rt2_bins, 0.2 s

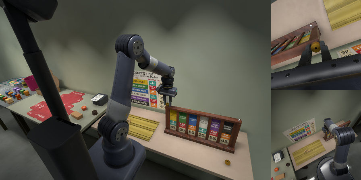R 470 -119 229, 0 0 -100, 12 99 0, 24. Base. Camera -293 -367 764, 75 48 -46, 49 -87 -11

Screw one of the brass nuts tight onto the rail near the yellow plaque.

0 128 128 128 129 128 44 254 128 128 128
